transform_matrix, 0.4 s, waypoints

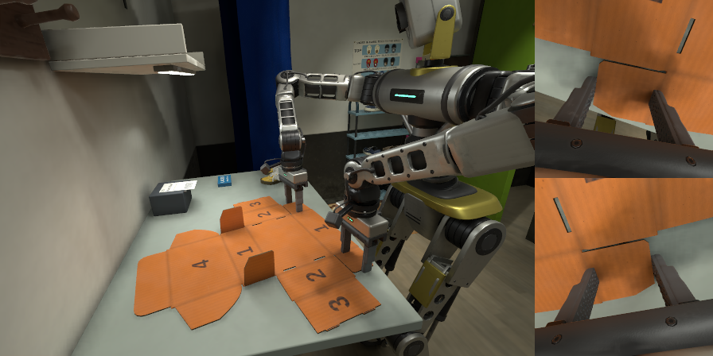R 376 -132 14, -1 4 -100, 15 -99 -4, 61. L 330 163 14, 1 -4 -100, 15 -99 4, 61. Base. Camera 617 600 412, -20 -91 -36, -97 24 -7
right matrix: 0.989 0.150 -0.008 0.376 0.150 -0.988 0.041 -0.132 -0.002 -0.042 -0.999 0.014; gripper: 0.061
left matrix: 0.989 0.148 0.005 0.330 0.148 -0.988 -0.040 0.163 -0.001 0.041 -0.999 0.014; gripper: 0.061
base: 0.000 0.000 0.000

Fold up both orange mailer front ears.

right matrix: 0.988 0.153 -0.014 0.375 0.154 -0.986 0.065 -0.127 -0.004 -0.067 -0.998 0.031; gripper: 0.060
left matrix: 0.988 0.156 0.010 0.332 0.156 -0.986 -0.061 0.158 0.001 0.062 -0.998 0.032; gripper: 0.060
